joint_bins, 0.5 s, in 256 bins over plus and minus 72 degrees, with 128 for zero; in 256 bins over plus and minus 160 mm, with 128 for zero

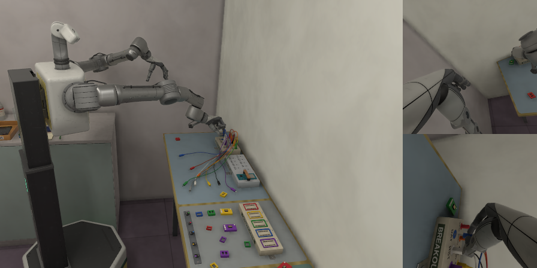R joints 88 17 -115 41 -136 45 -136, 886 -162 71, 38 -68 -63, 90 42 9, 0, tips 18 40 122, 19 60 124, 7 49 67, -11 47 59. L joints 63 60 -39 124 59 -97 66, 636 225 334, 0 0 -100, -100 0 0, 104, tips 9 10 133, 25 -112 135, 7 -113 135, -11 -113 131. Torso joints 747. Base. Camera -235 -1563 901, 51 75 -42, 84 -54 5

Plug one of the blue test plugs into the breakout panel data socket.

128 130 126 133 123 125 131 0 128 128 128 128 128 128 128 128 128 128 128 128 128 128 128 128 128 128 128 255 128 128 128 128 128 128 128 128 128 128 128 128 128 128 128 128
